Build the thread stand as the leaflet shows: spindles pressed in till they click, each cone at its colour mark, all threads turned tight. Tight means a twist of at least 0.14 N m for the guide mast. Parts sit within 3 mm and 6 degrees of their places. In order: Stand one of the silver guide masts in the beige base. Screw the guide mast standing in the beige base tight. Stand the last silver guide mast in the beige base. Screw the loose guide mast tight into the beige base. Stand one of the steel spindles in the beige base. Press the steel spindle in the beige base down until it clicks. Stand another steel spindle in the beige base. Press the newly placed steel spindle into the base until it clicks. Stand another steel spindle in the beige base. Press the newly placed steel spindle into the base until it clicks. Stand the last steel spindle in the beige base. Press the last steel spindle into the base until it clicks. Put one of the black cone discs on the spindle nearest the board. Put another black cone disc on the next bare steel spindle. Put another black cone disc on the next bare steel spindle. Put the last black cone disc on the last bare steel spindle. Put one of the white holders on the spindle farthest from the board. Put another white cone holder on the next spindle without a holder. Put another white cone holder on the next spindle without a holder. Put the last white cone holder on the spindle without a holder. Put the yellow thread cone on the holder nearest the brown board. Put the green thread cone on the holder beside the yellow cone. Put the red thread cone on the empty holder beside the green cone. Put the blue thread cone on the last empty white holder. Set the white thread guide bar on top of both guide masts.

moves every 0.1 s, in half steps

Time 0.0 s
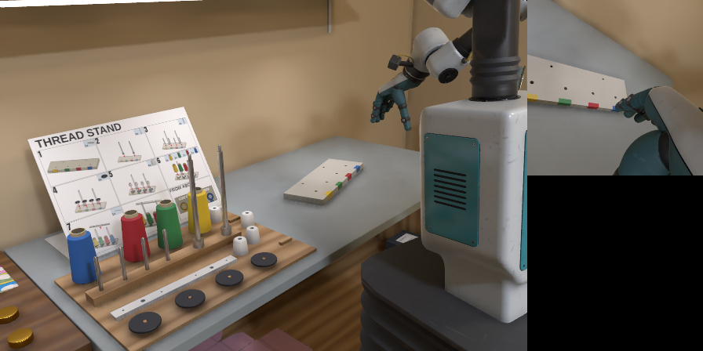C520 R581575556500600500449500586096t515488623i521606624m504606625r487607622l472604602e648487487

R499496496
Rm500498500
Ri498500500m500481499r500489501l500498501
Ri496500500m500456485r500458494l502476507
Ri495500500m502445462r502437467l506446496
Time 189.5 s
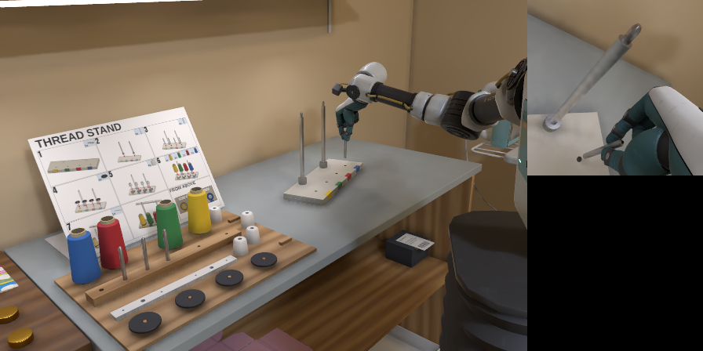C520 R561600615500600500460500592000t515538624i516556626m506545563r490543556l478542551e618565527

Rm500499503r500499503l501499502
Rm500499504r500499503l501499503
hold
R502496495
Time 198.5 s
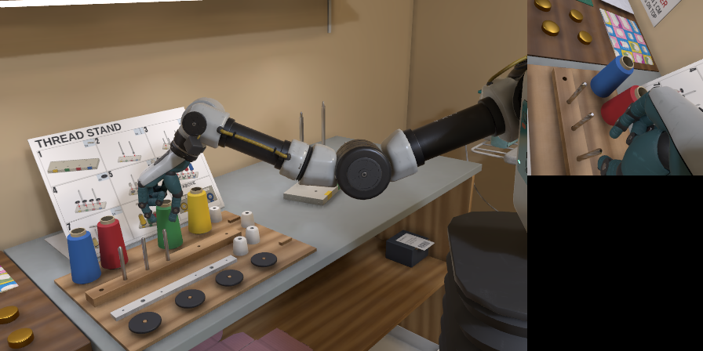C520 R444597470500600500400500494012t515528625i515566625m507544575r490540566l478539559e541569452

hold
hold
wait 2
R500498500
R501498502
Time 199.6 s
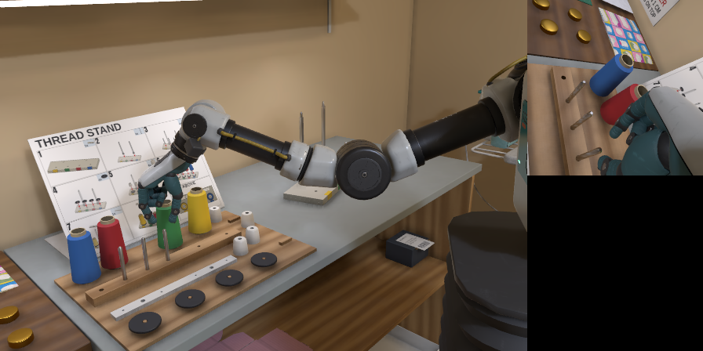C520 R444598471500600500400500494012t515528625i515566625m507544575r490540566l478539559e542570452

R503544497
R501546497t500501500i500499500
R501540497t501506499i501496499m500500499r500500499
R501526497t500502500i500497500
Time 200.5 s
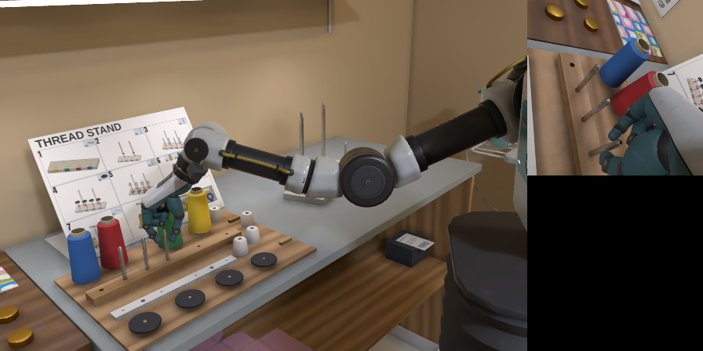C520 R444609471500600500400500494004t515533624i515562625m507544574r490540566l478539559e543573452

Rt499503501r500500501
Rt500505500i501495500
Rt500506499
Rt500506499i500496500
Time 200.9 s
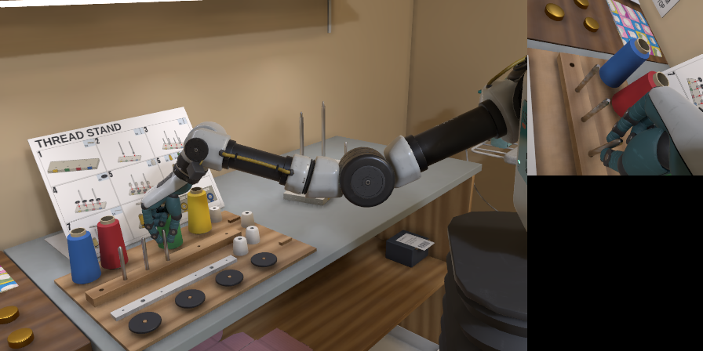C520 R444609471500600500400500494000t515537625i516558626m507544575r490540566l478539559e543573452

Rt500504499i500497499m500500499r500500499
Rt500507497i501492497m500500497r500500497l501501498
Rt501508497i502491496
Rt501510497i501491497m500500497r500500497l501501497
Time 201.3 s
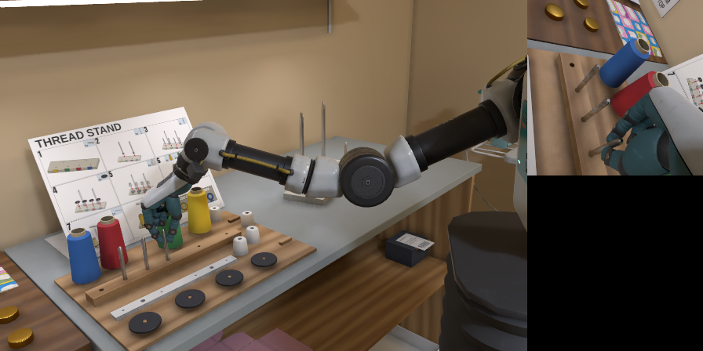C520 R444609471500600500400500494000t515538624i516557625m507544572r490540564l479540558e543573452

R504496499m500500497r500500497
Rm500500497r500500497l500500498
Rt501509497m500500497r500500497l500500498
hold
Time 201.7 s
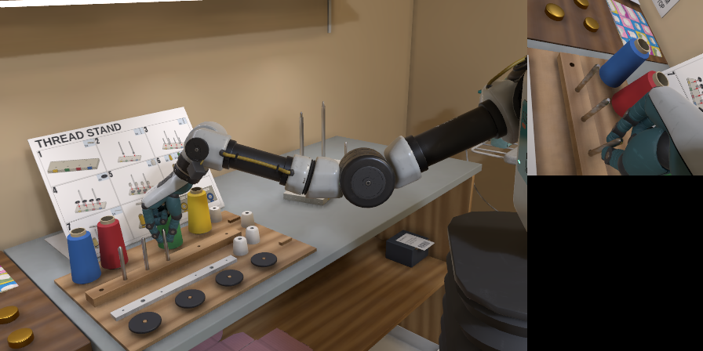C520 R444609471500600500400500494000t515539624i516557626m507544569r490540561l479540555e543573452

R501490497m500500497r500501497l500501498
R501476497
R501464497m500500497r500501498l500501498
R504460499500502500500
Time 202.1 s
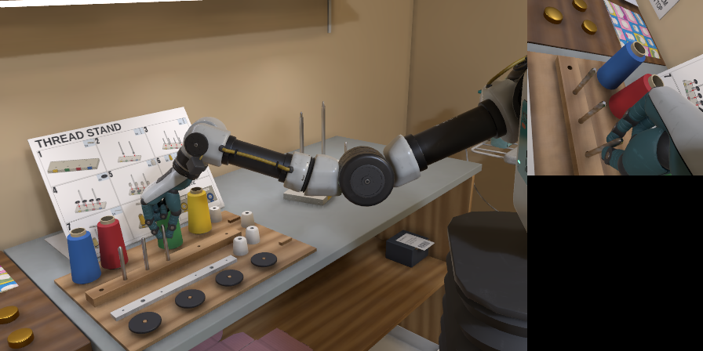C520 R444606471500600500400500494000t515539624i516557626m507544566r490541558l478541552e543572452

R513462506500508500500m500501497r500501498l500501498
R529466519502512499500
R548474535502518499500
R565478550500520500500r499502499
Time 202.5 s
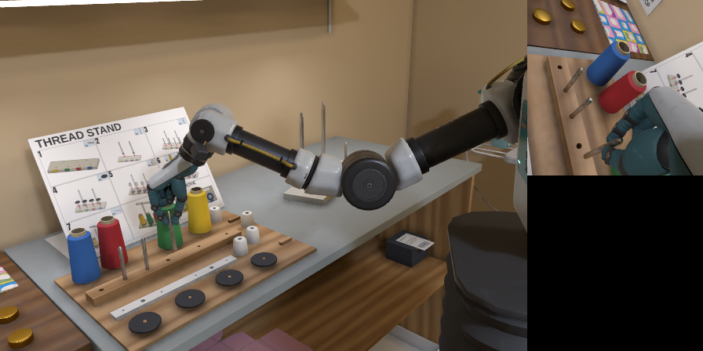C520 R449600475500600500400500502000t515539624i516557626m507545563r490542556l478542551e545576452

R576480563500524500500
R584480572499524498500
R586482578499526498500
R589484581499526498500
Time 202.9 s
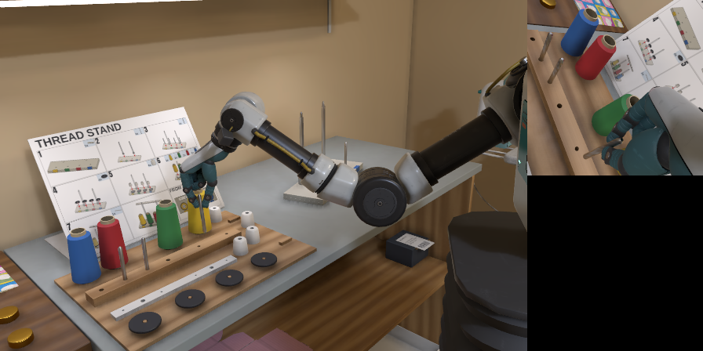C520 R464597488499600500402500518000t515539624i516557626m507545563r490543556l478542551e551586457

R587486580502526499500
R588486582501526497500
R587488580499528498500
R585490581499528498500
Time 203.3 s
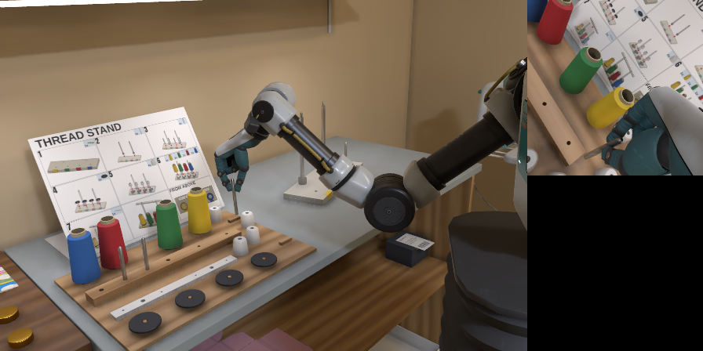C520 R481595505500600500406500535000t515539624i516557626m507545563r490543556l478542551e560593467

R585492581500528500500
R586492583500528500500
R587492580500530500500
R587494580501530497500
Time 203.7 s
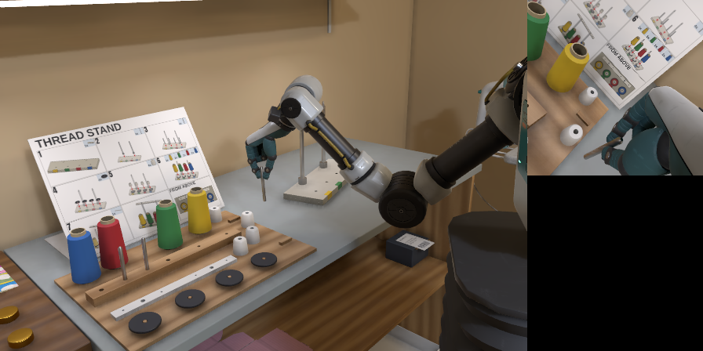C520 R498594521499600500415500553000t515539624i516557626m507545563r490543556l478542551e572598481

R587496580501530497500
R587498580500530500500
R585498581500530500500
R586500583500530500500
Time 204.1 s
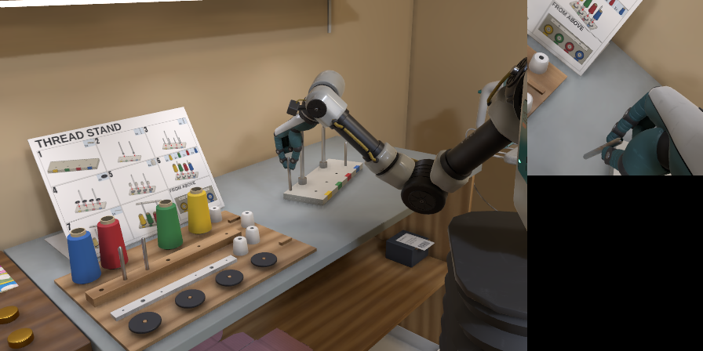C520 R515594537500600500428500569000t515539624i516557626m507545563r490543556l478542551e590597499

R581502582500530500500
R579502583500528500500
R576502586500528500500
R574502591502528499500
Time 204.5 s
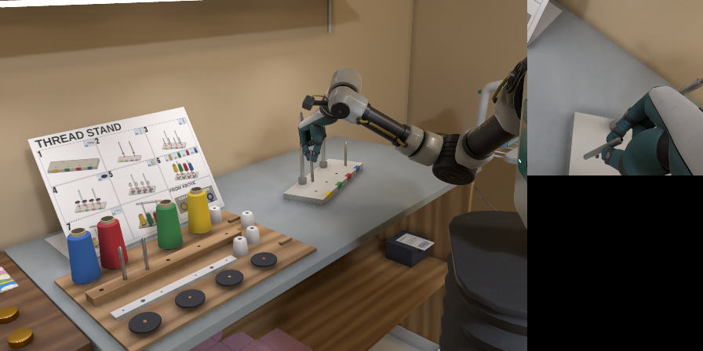C520 R530595554500600500443500582000t515539624i516557626m507545563r490543556l478542551e613586515

R571504595502528499500
R566502597500526500500t502508498i502490497
R557502598500524500500
R551502598500522500500
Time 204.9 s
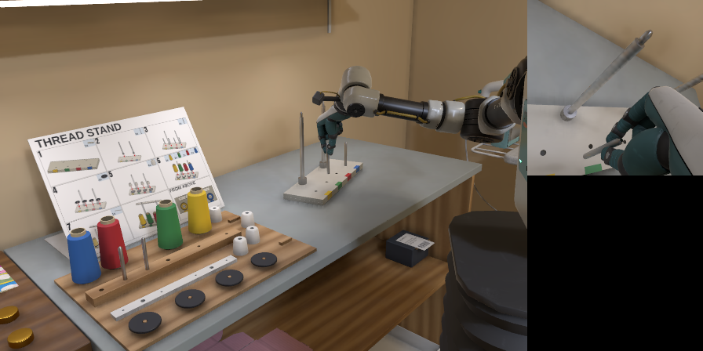C520 R542597571500600500456500590000t515538625i516557626m507545563r490543556l478542551e629567526

R543504593500520500500
R535502585502518499500
R525504570503516501500
R517506556502514499500
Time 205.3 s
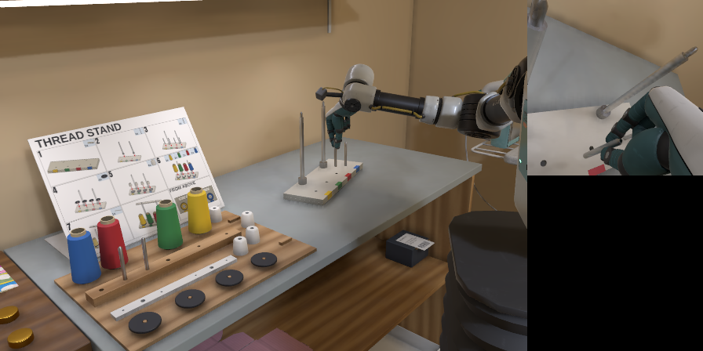C520 R550598591500600499470501595000t515538625i517556626m507545563r490543556l478542551e626567526

R510506537502512499500
R505506519502510499500
R502504506
R502500499
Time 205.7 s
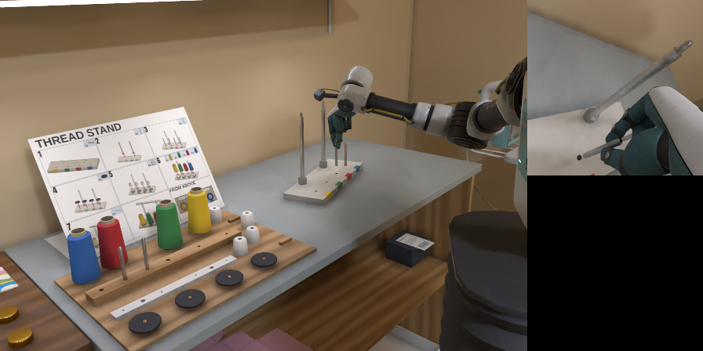C520 R552600597500600500477500597000t515538625i517556626m507545563r490543556l478542551e621571525

hold
hold
hold
R501508497
R502520499
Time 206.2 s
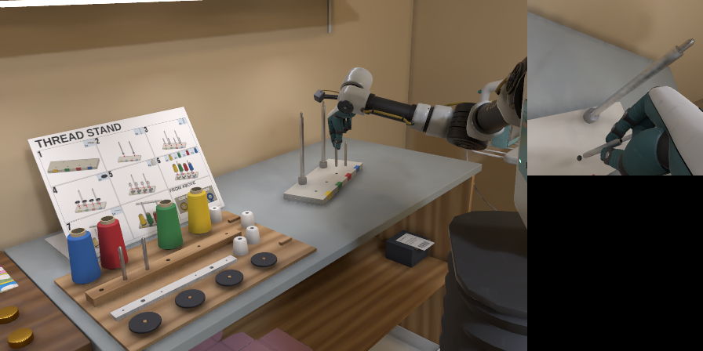C520 R552601597500600500477500597000t515538625i517556626m507545563r490543556l478542551e621572524

R504526499
R502520499
R501512497
R500508496
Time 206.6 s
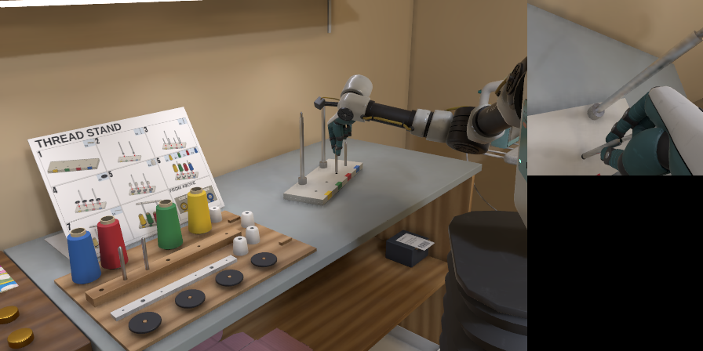C520 R552606597500600500477500597000t515538625i517556626m507545563r490543556l478542551e620574523

R500504496
R501504497
R501502497
hold
